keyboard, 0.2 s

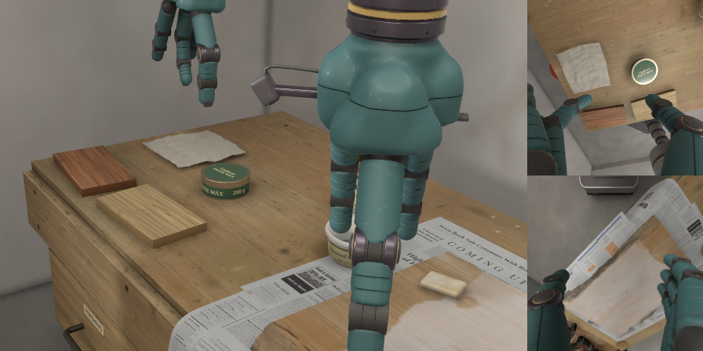R 116 365 616, 0 100 0, 17 0 99, 202, tips 0 -119 232, 37 116 235, 0 116 235, -37 116 235. L -125 404 1383, 0 100 -2, 35 -2 -94, 119, tips 0 83 232, 37 -164 206, 0 -64 234, -37 -164 206. Camera 598, 1 40 92, 100 -3 0

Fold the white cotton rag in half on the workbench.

L> a7 f10 w46 q4 x20 thumb 0 -7 0 middle 0 8 0
